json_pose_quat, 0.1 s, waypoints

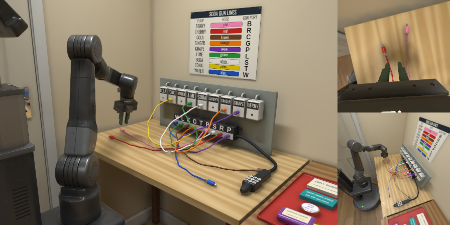R 470 280 103, 4 30 -95, 99 -13 0, 22. Base. Camera -368 -861 501, 70 68 -24, 70 -72 1
{"arm": {"position": [0.470, 0.280, 0.103], "rotation": [0.100, -0.744, -0.651, -0.116], "gripper": 0.022}, "base": [0.000, 0.000, 0.000]}

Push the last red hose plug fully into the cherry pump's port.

{"arm": {"position": [0.446, 0.313, 0.061], "rotation": [0.112, -0.693, -0.705, -0.107]}}
